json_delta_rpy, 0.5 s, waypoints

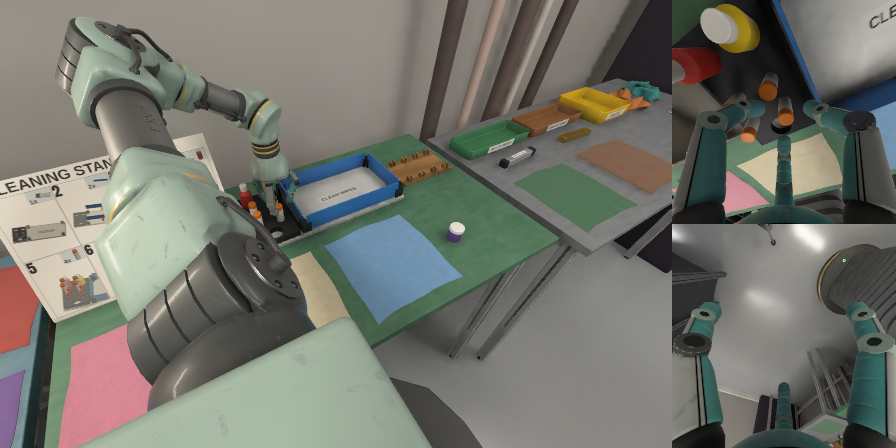R 265 -536 341, 0 0 -100, 0 100 0, 142, tips 0 -82 147, 71 41 147, -71 41 147. L 212 683 90, 1 -1 -100, 100 3 1, 51, tips 0 34 147, 29 -17 147, -29 -16 147. Base. Head 62 45. Camera 63 74 618, 33 62 -71, 88 -47 0

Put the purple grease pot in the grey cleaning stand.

{"right": {"position": {"x": 0.5, "y": 0.0, "z": -0.4}, "rotation": {"roll": 0.2, "pitch": 0.0, "yaw": 0.0}}, "left": {"position": {"x": 40.0, "y": -27.0, "z": 34.6}, "grip": 0.40, "thumb": {"thumb_x": 0.0, "thumb_y": 2.9, "thumb_z": 0.1}, "index": {"index_x": 3.6, "index_y": -2.0, "index_z": -0.1}, "middle": {"middle_x": -3.3, "middle_y": -2.1, "middle_z": -0.1}}}
